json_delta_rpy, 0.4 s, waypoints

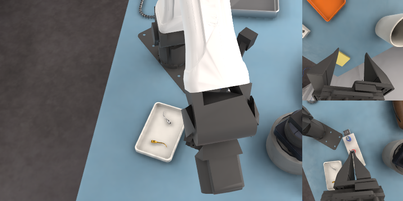R 66 -131 908, -39 -33 -86, -63 78 -1, 4. L 397 296 959, -3 2 -100, 0 100 2, 75. Camera 334 140 1470, -24 -50 -83, -85 52 -7

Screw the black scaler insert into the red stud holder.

{"right": {"position": {"x": 1.5, "y": -4.4, "z": 0.0}, "rotation": {"roll": 0.5, "pitch": -0.4, "yaw": -41.2}, "grip": 0.00}, "left": {"position": {"x": 0.1, "y": -0.1, "z": 0.0}, "rotation": {"roll": 0.0, "pitch": 0.0, "yaw": -0.1}}}
